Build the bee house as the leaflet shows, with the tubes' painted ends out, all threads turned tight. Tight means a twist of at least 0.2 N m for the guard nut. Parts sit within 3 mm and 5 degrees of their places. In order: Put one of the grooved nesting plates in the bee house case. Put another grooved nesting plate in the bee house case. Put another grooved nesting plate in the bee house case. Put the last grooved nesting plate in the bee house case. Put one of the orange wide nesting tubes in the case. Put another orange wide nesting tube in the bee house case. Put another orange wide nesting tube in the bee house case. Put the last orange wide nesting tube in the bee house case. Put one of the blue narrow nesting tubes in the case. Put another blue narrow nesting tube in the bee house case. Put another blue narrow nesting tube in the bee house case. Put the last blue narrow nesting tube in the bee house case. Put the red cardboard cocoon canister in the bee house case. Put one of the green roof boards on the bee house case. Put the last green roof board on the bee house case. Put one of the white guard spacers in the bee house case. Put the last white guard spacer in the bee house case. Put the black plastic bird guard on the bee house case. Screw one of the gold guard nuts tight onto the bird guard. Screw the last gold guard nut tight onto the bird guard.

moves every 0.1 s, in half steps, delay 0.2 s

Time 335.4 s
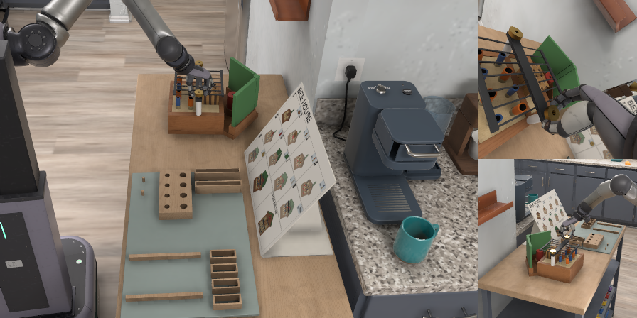C541 R483733596500600500587500550025t513521605i520557606m505558605r492534555e412648617

Rt500504499i499495499m500499500
Rt500511497i499492498m500497498r500500499
Rt501515496i499491497m500495497r500500498
Re504524516
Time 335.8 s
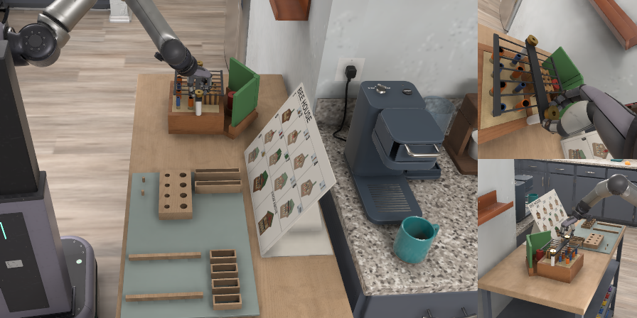C541 R482733596500600500578500563022t513521605i520555606m505556606r492534555e415648615

Rr500500498e501544532
Rt500513497i498492498r500500498e499560544
Rr500500498e500566542
Rr500500498e499566539
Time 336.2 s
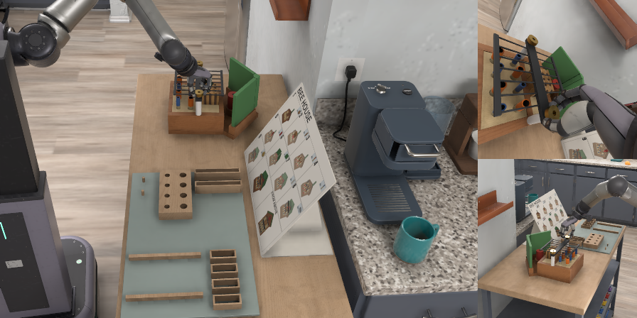C541 R482733596500600500578500563020t513523604i521555605m505556605r492534553e415653619

Re500570534
Rr500500498e499572531
Re499560523
hold
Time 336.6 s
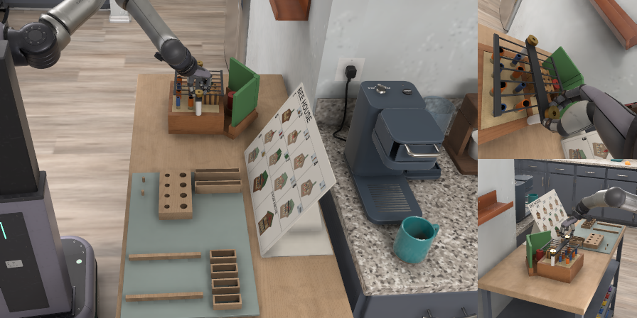C541 R482733597500600500578500563020t513523605i520555606m505556605r492534551e414662625

Rr500501498
hold
hold
R499498496500514500500r500501499
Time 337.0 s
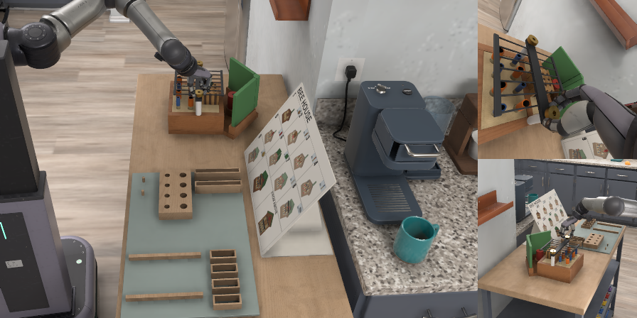C541 R482733596500600500578500563020t513523605i520555606m505556605r492535549e414669628

R499500496500534500500
R499500498500570500500
R499500498500600500500m500494498
R497500495500620500500
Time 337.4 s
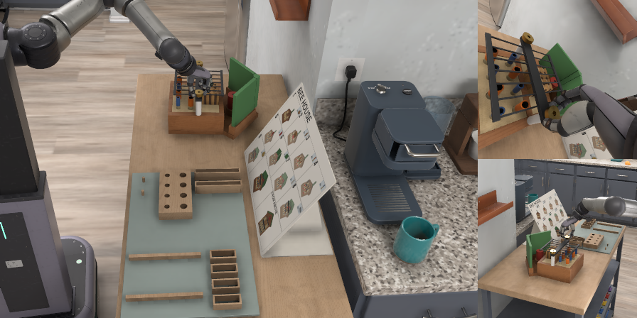C541 R482733597500600500588501548020t512523605i520554606m505556605r492536547e410669630

R497500495500624500500e437476523
R497500495499614498500t502514496i499491498e456466508
R497498495499600498500t503515495i498490497m500492497
R499498496499592498500t503517495i498489497
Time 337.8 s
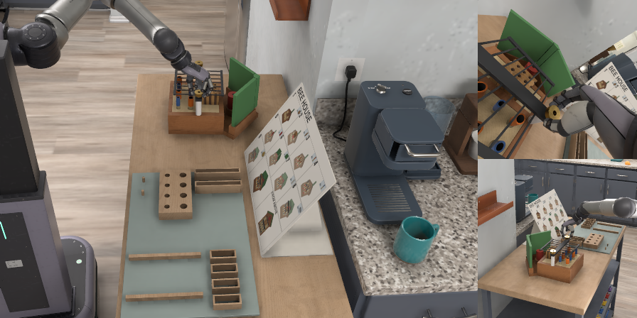C541 R482733597499600500599501487020t512523604i520555606m505556605r492536547e401667634

R499500496500596500500m499491497
R497500495500606500500t502517495m499492497
R497500495500616500500e528614504
R497500495498624499500
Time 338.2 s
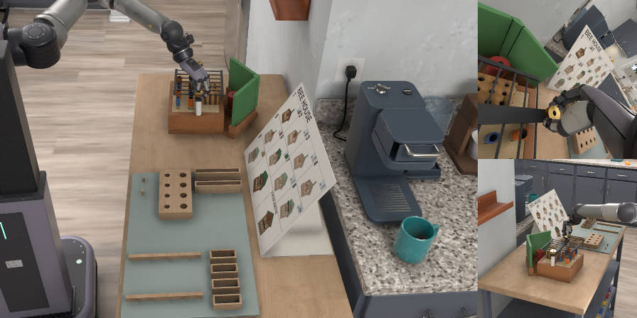C541 R483733597499600501571501429019t513523604i521554606m505556605r492536547e396675638

R495498494498630499500
R495498494498632499500e588532455
R495498494500616500500
R495498494500586500500i498490497
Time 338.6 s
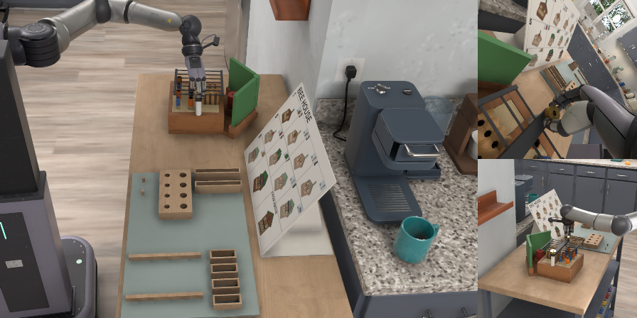C541 R483733597500600500513500401019t513523604i521554606m505556605r492536547e402686637

R495498496502534501500t501508498i499496499m500497499
R495498496502476501500t500501500i500501500m500501500
R494498498502424501500t500499500i500502500m500502500e447502532
R496500499502388499500t500498500i500504500m500504500
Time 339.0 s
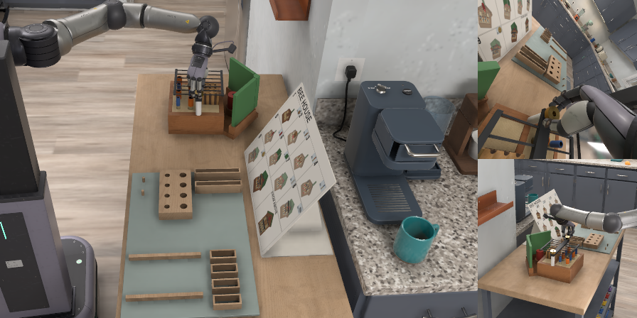C541 R483733596500600499470499405020t513522605i521554606m505555605r492536547e413688630

R496500499502368499500t499498499i500504500m500505500e419480541
R498498499502362499500t499495499i500509499m500506500r500499502
R499496498501370498500t500496500m500503501r500498505
R499496498499386498500t500498500i499504499m500502500r500498506e476394495
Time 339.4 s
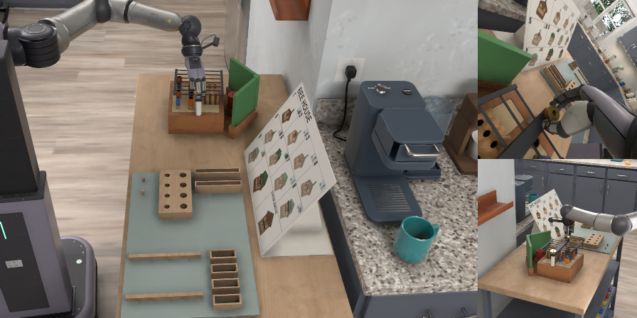C541 R482733597499600501533501405027t513519604i521558606m505560605r492536547e402686637

R497496495499400498500i499500500r500499505e501382475
R497498497499410498500r500500504
R495500494498416499500e531404453
R495502494498418499500e531466474
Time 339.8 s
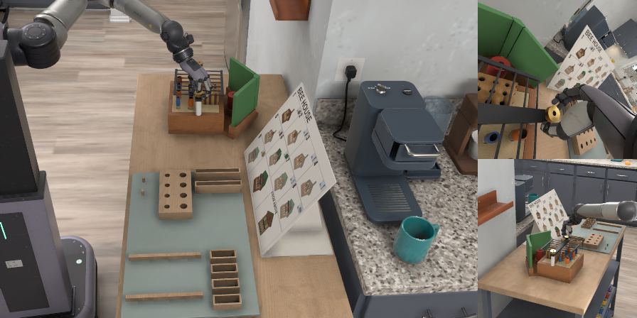C541 R483733597499600501585501448034t513516604i520563605m505562605r492534553e396669637

R497500495498414499500t500505500i500495500m500496500e534516491
R499498498501396498500
R501496498501382498500i500495500
R499496496501382498500t500504500i500495500m500496500
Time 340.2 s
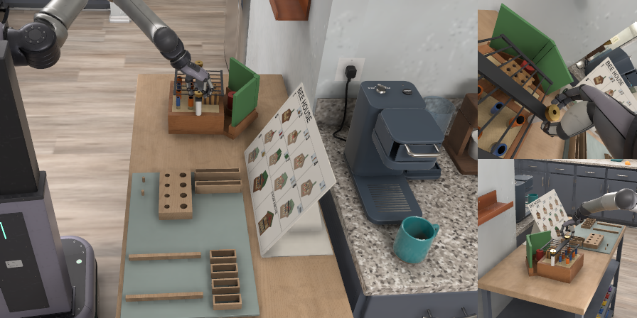C541 R482733597499600500600501503028t513519604i520560605m505560605r492534555e402660631

R499498496501402498500t500503500i501500500m500501500
R497500497502452499500t500501500i500501500
R497500497502506501500t500505499i500497499m500499500
R498498499500564500500t500512497i499493499m500494499r500500497e460504528
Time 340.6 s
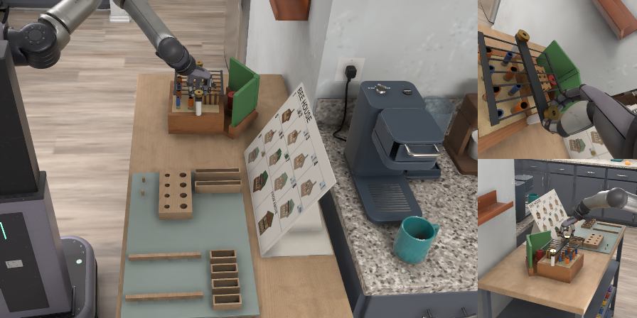C541 R482733596500600500583500556024t514521605i520557605m505558605r492534555e412660626

R498498499500600500500t500514496i499492498m500493498
R498500499500614500500t501510497i499495499m500496499
R497500497500612500500t502512497i499494499m500495499r500500498e448468512
R497498495500602500500t503513496i499493498m500494498r500500498e468456495
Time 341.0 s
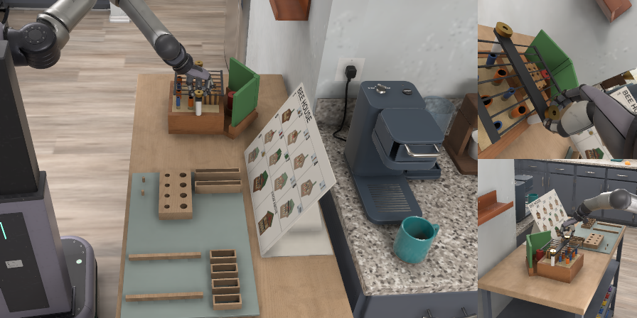C541 R482733597500600500597500523020t512523604i520556605m505557605r492534553e407660629

R499496496498590499500t503515496i499491498m500493498r500500498
R501498498499580498500m500492497r500500498
R501498498498580499500t502512497i498492498m500494498r500500498
R499498498500592500500t502511497i498494498m500496498r500500498
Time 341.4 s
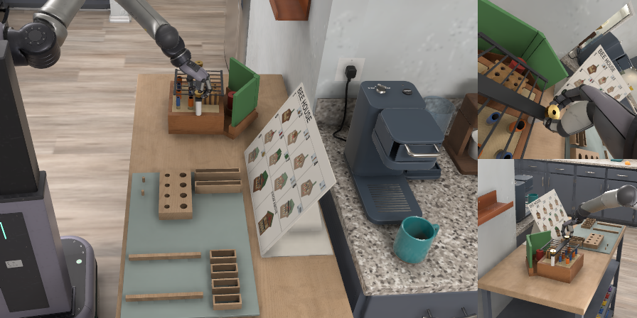C541 R482733597499600500591501459020t513523604i521555605m505556605r492534550e398658632

R499498496500606500500t503513496m500495498r500501498
R497498495498620499500t503514496i499493498m500494498e527622508
R497498495498628499500t503516495i499492498m499493498
R497498495498632499500r499501499
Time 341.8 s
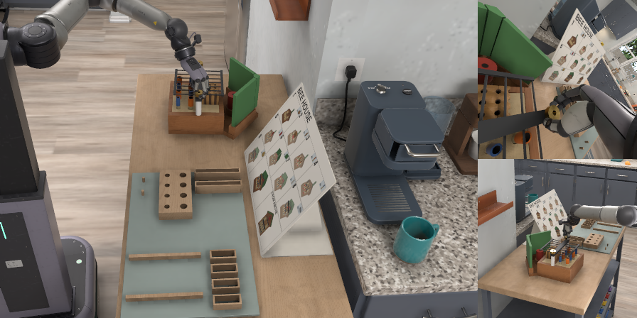C541 R483733597499600501561501420020t513523604i520556605m505557604r492535548e396674638

R497498495501630498500i498491498
R497498495501606498500e583516452
R497498495500574500500t502513496i499493498m500495498
R497498495502516501500t501505499i500498499m500498499
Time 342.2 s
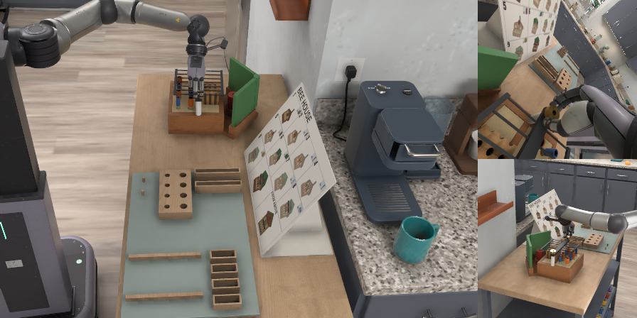C541 R483733597500600500481500402020t513523604i520555605m504556605r491536547e410686632

R497498495502460501500t500499500i500501500m500501500
R497498497502410499500t500499500i500503500m500503500e439494538
R497498497502382501500t500498500i500504500m500504500
R496498499502366501500t499497500i500505500m500505500e420464537
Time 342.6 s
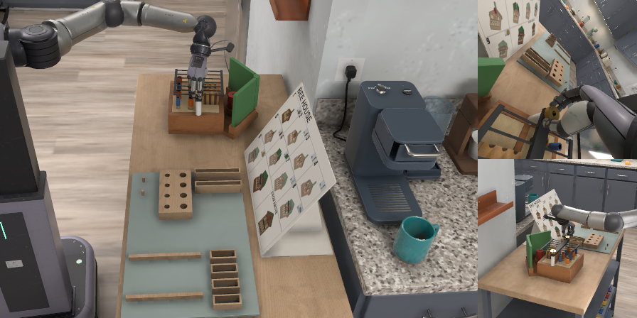C541 R483733596500600500490500400023t514520604i520556605m504557605r491536547e408686633

R496498499500362500500t499496500i500505500r501499503
R497498497501374498500m501503501r501498505
R497498497501392496500r501498506e489380480
R499498496501406498500r500499505
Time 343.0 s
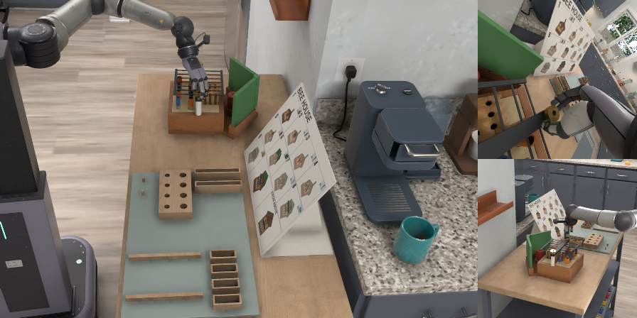C541 R483733597499600501557501418031t513518604i520561605m504561605r491535548e398680638

R499498496499414498500r500500504
R497500495498422499500e541386425
R493500494498428499500e533448453
R495500494498426499500e526504489
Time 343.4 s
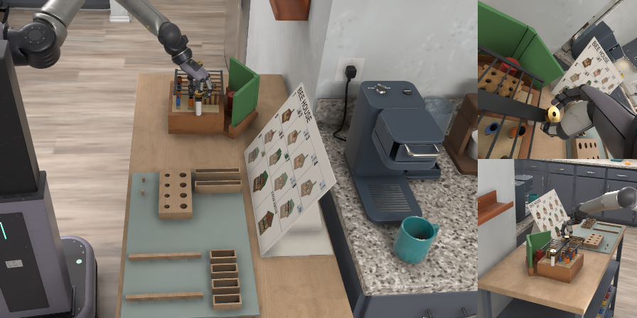C541 R483733597500600501592501462034t513516604i520562605m505562605r492534555e399657631

R499500498499408498500
R501498498501386498500t500503500i500497500m500496500
R499498496501382498500t500505500i500495500m500495500
R499498496501394498500m500494500
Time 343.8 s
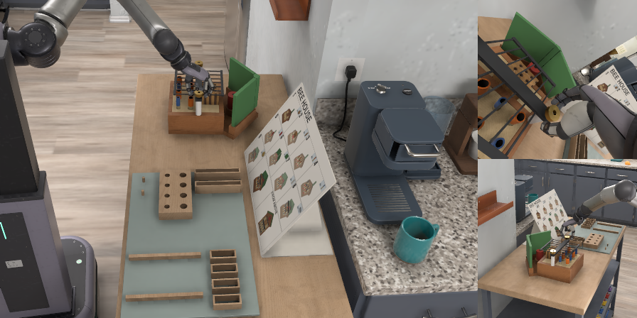C541 R482733597499600500600501509034t513516604i520562605m505562605r492534555e404651626

R497498497501430498500t499504500i500495500m500494500
R496498499502464501500t499504500i500495500m500494500
R496498499502488501500t499499500i500495500m500497500
Rt500503500i499499500m500498499
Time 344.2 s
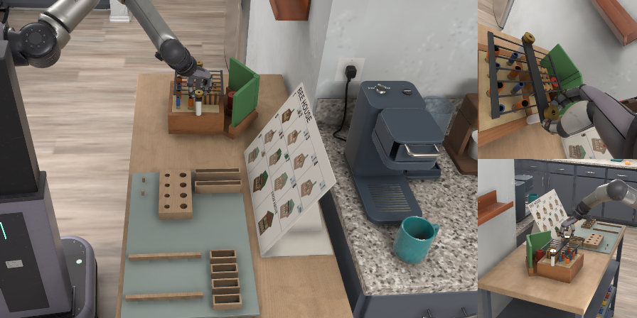C541 R483733596500600500579500561023t513521605i520557605m505556606r492534555e414653620

Rt501510497i499497498m500495497r500500498
R497500497500502500500t502517495i499494497m500492496
R497500497500514500500t502517495i499492498r500500497
R496500499500532500500i499491498m499491496
R496500499500566500500r500500498
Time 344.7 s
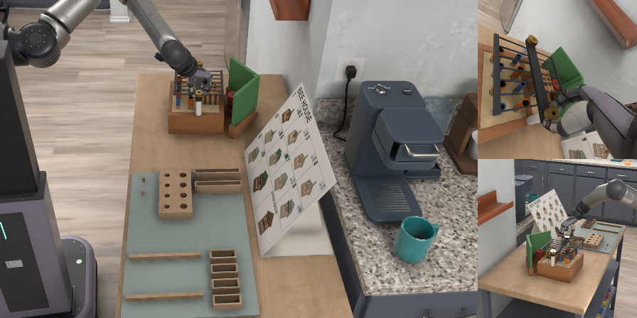C541 R483733596500600500578500563021t512522604i520556605m505555605r492534554e415653619

R496500499500596500500r500500498
R496498499500606500500m500491497r500500498
R496500499500602500500
R497500497499592502500r500500498
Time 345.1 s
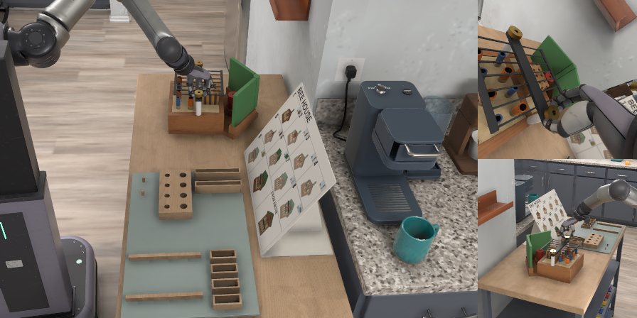C541 R483733596500600500594500535020t512523604i520555605m505555605r492534552e409652623

R497500497500582500500e478488504
R498498499501574498500
R498498499499570498500r500501498
R498500499498572499500
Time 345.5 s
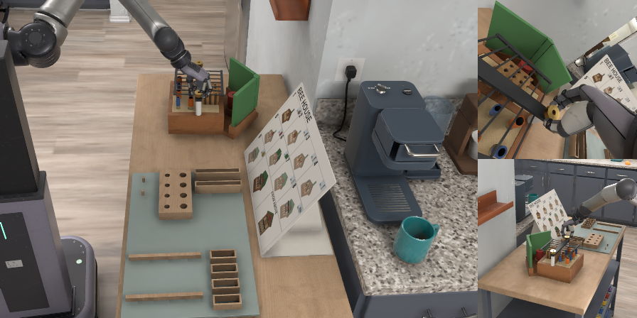C541 R482733596499600501596501473019t513523604i520555605m505555605r492534549e401650626

R498500499498588499500
R499500498500604500500
R499500498500620500500t504516496r499501499
R499500498500628500500e553602491
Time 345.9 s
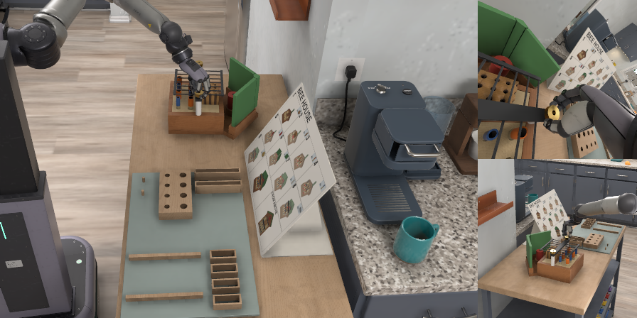C541 R482733596500600501579501439020t512523604i520555605m505555605r492535548e397665636

R499500498498632501500
R499500498498630501500
R499498496498610501500
R497498495500578500500t503514496i498493498m500493497
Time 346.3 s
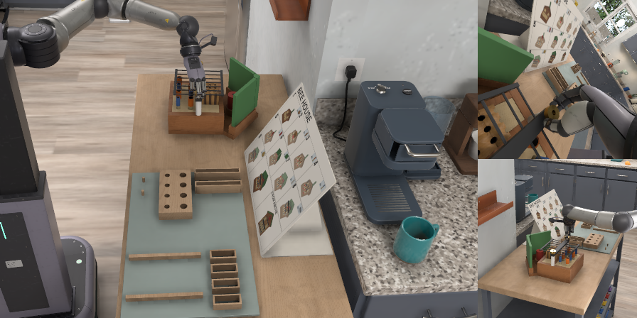C541 R482733597500600501519501402020t512523604i520555605m505555605r491536547e403684636

R497498495500522500500t501506499i499497499m500497499
R497498497502466501500t500500499i500501500m500501500e481506515
R499500498502416501500t500499500i501502500m500502500
R499500498500384500500t500498500i501503500m500504500
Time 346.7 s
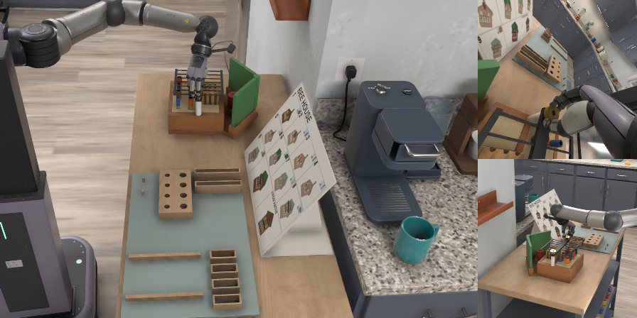C541 R482733596500600500471500404021t513522605i520555605m505554605r491536547e412685632

R499498498500368500500t500497500i500504500m500505500e420464537
R496498499499362498500t500495500i500506500m500507500r500499503
R497496497499374498500t500496500i500504500m500505500r500499504
R497496497499390498500i500502500r500500505
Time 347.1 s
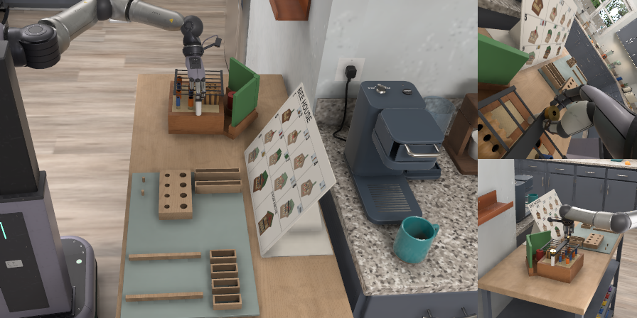C541 R483734597499600501527501404026t513520605i521558605m505558605r491536547e401683637

R499496496499404498500r501499505e520358446
R499498496498416499500r501499504
R498498493498430499500r500499503e549368400
R495500494498438499500r500499502e544410415
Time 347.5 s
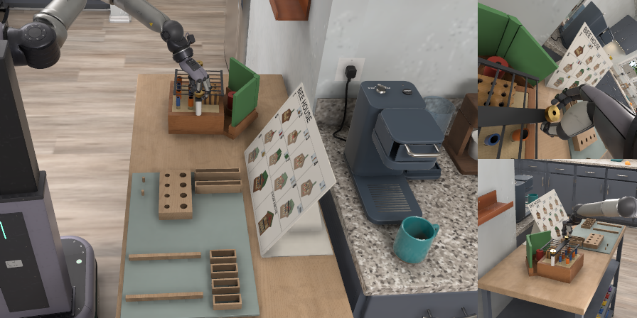C541 R483733597500600501583501444034t513516605i520562605m505563605r491535552e397662634

R495502494500442500500e531468459
R497502497498438499500t500504500i499497500m500497500r500500501
R498500499498416499500t500505500i499495500m500495500
R499498498501392498500t500505500m500495500
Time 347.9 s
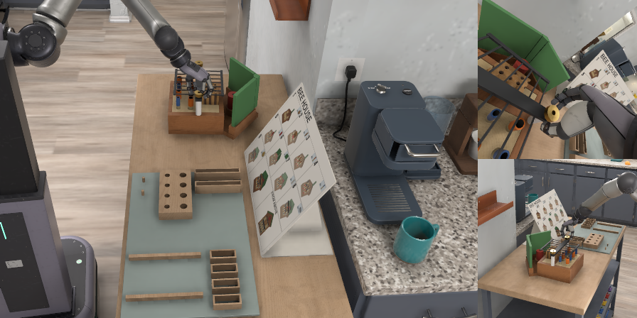C541 R482733596499600501598501481034t513516605i520562605m505563605r492534555e404644620

R499496496501384498500t500505500i500495500m500495500
R500498494502396499500t500504500i500495500m500495500
R499500498500444500500t500502500m500495500
R497500497500496500500t500499500i500501500m500495500
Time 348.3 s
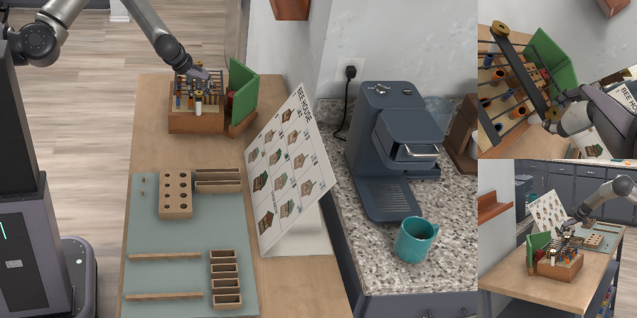C541 R482733596500600500590500544024t513521605i520557605m505557605r492534556e413648617

R496498499500554500500t500506499i500497499m500498499
R494498498500594500500t501513497i499494498m500496498r500500498
R496500499500602500500t502519494i499490497m500493496
R496500499500590500500r500500497
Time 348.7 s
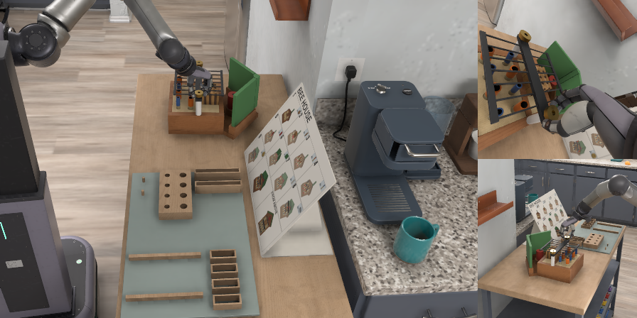C541 R483733596500600500590500543022t512521605i520556605m505555606r492534556e410648619

R497500497500576500500i499490498m500491497e478478496
R497498497500570500500m500491497r500500498
R498496499501564498500r500500498
R500496500501560496500
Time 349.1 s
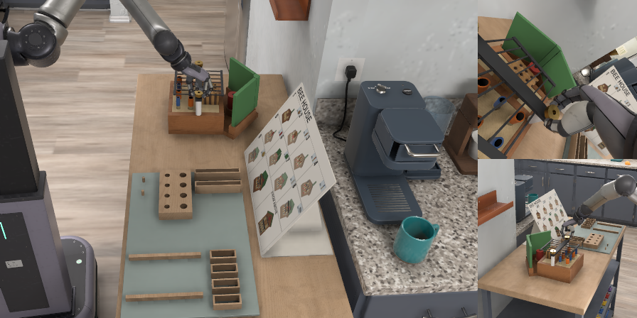C541 R482734596499600500600501496019t511524604i520556605m505555605r492534553e405646621

R500498500499556498500t503513496i498491497m499492497r500500498
R498498499498556499500t504513497i498493498m499494498r500500498
R498498499500564500500t505516496i498492498m500493497
R499498498500584500500t506518495i499491497m500492497r500501498
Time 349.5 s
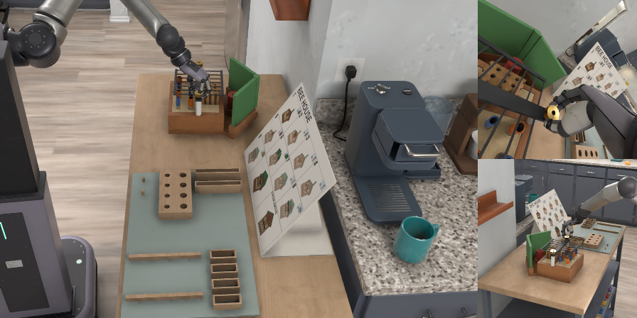C541 R482733596500600500590500457019t511523604i520555605m505555605r492534550e399655631

R499498498500606500500
R499500498498622499500i499490497r500501498e530628511
R499498498498628499500t504517495r500501499
R499498498500632500500
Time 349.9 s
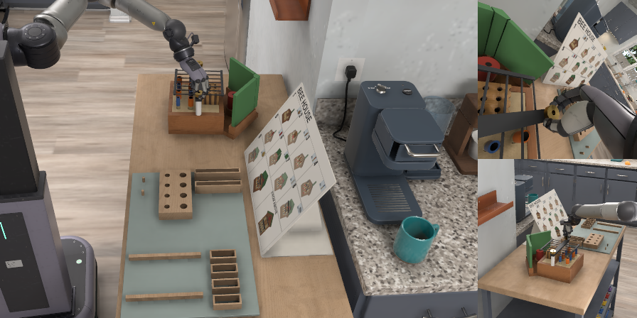C541 R482733596500600501558501418019t512523604i520556605m505555605r492535548e398678638

R499498498500626500500e595534453
R499498496500602500500
R499498496498564501500t503512497i499493498m500494498
R499498496500504500500t501504499i500498499m500499499
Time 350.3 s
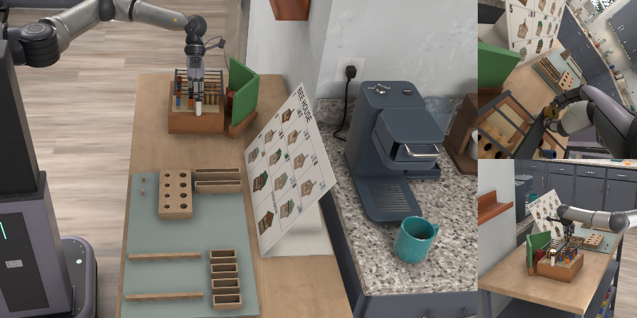C541 R482734597500600501494501400019t513523604i520556605m505554605r492536547e407684634

R499498496502450501500t500499500i500501500m500501500
R499498498502404501500t500499500i500503500m500503500e434496539
R499498498502378501500t500498500i500504500m500504500
R496498499500364500500t500496500i500505500m500505500
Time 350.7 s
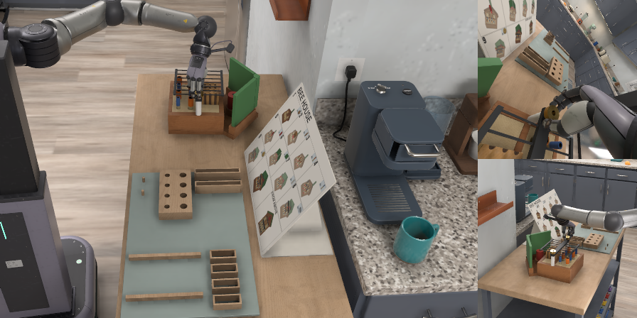C541 R482734596500600500479500402021t513521605i520556605m505555605r492536547e411685632

R496498499501364498500t500494500i500505500m500506500r500499504e441418516
R497496497499378498500t500496500
R497496495499396498500t500498500m500502500r500499505
R499498496499408498500r500499504
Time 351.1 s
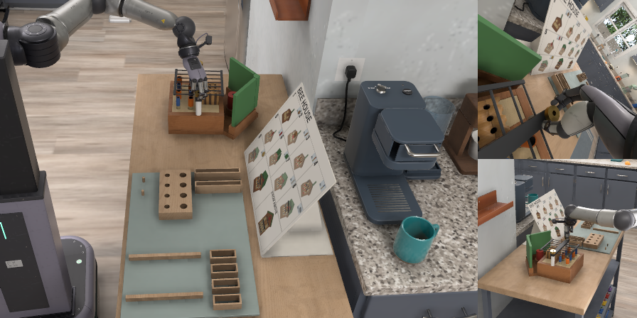C541 R482734597499600501552502415031t513518605i520561605m505560605r492535548e398677638

R499498496499424498500r500499504e544354409
R497498495499436498500e551372392
R495500494498446499500e545414405
R495502496498448501500
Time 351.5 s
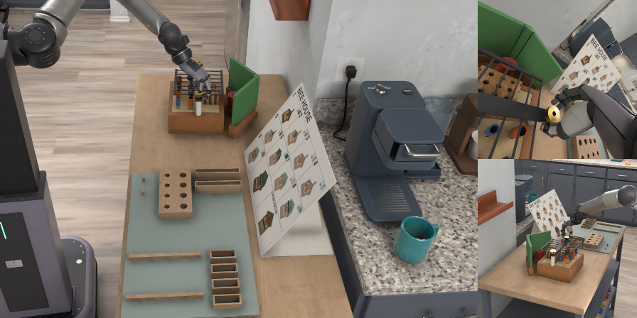C541 R483733597500600501592500462035t513516605i520563605m505563605r492534554e402646623

R495502494498450501500
R497500497498434499500
R499500498501404498500
R501498498501386498500t500506500i500495500m500495500
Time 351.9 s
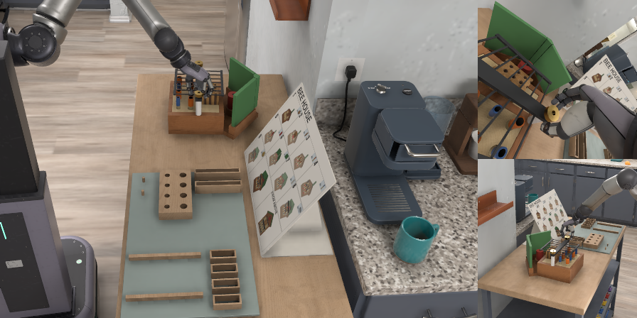C541 R482733596499600500599501488035t513516605i520563605m505563605r492534555e405641617

R501498496501388498500
R499498496500414500500i500495500m500495500
R497498497502452501500t500505500i500495500m500495500
Rt500505500i500495500m500495500
